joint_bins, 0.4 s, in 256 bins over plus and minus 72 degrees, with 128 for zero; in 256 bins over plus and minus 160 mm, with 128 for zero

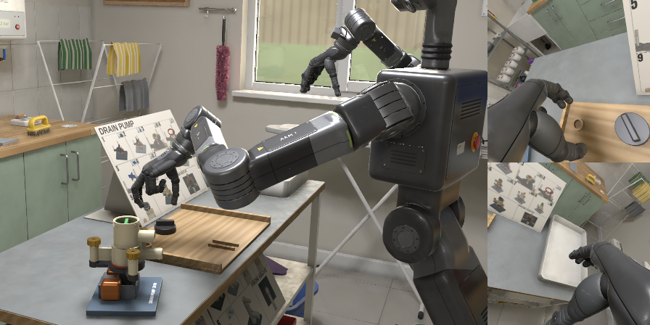R joints 97 51 -59 125 -102 106 -113, 393 -191 369, 0 0 -100, 100 0 0, 96, tips 15 -12 123, 21 106 124, 4 106 125, -13 107 122, -28 104 102. L joints 53 46 -51 98 28 -102 85, 522 349 116, 0 1 -100, -59 -81 -1, 66, tips 15 -6 125, 24 -87 126, 6 -87 125, -10 -40 66, -22 -40 59. Torso joints 367. Base. Camera -451 1282 539, 59 -77 -23, -79 -61 4

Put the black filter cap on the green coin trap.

128 128 128 128 128 128 128 255 128 128 128 128 128 128 128 128 128 128 128 128 128 128 128 133 111 122 112 122 129 130 174 128 128 128 128 128 128 128 128 128 128 128 128 128 128 128 128 128 128 128
